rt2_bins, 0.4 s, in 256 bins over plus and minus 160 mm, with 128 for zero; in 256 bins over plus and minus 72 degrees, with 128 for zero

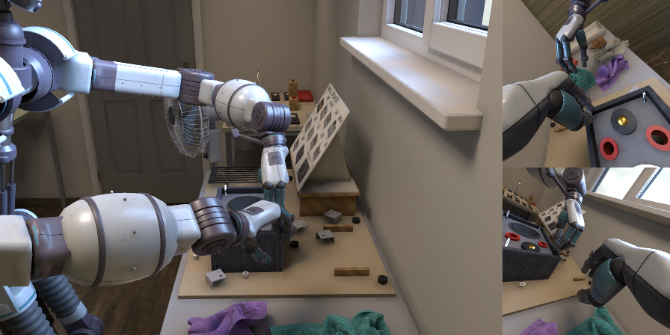R 680 -261 1036, 31 34 -89, 59 66 46, 40, tips 21 27 153, 33 88 155, 9 88 155. L 683 -73 1024, 0 1 -100, -16 99 1, 1, tips 21 -47 153, 34 -71 156, 9 -65 154. Base. Camera 657 -1186 1588, -2 93 -37, 100 1 -3

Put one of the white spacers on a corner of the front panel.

0 128 128 128 128 128 128 169 128 128 128 128 128 128 128 128 128 128 128 126 128 128 128 255 128 128 128 128 128 128 128 128 128 128 128 128
